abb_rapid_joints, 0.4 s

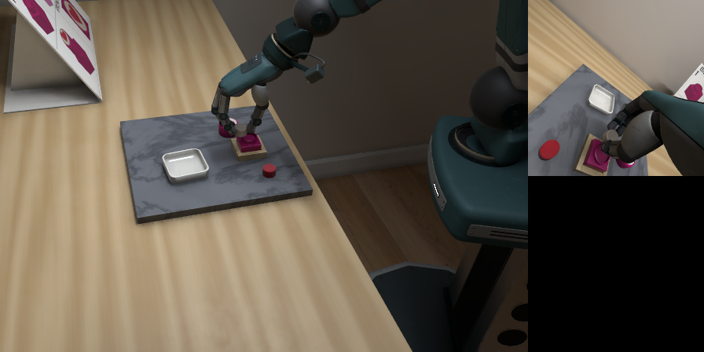R joints -11 3 124 16 0, 521 105 78, 0 0 -100, 98 19 0, 18, tips 15 31 124, 22 63 125, 4 64 124. Torso joints 468. Camera 418 901 628, 5 -77 -64, -99 -11 5
MoveAbsJ [-11.0,2.7,124.2,15.9,-0.2], vmax, fine, tool0;
g_MoveTo 17.5;
Set_thumb [15.3,31.0,124.1];
Set_index [21.6,63.0,125.0];
Set_middle [4.0,64.0,124.5];
Set_torso [468.1];

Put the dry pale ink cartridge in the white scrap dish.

MoveAbsJ [-14.9,15.1,109.0,18.7,-0.2], vmax, fine, tool0;
g_MoveTo 2.1;
Set_thumb [15.8,41.7,121.1];
Set_index [21.0,56.6,123.2];
Set_middle [4.0,60.6,123.5];
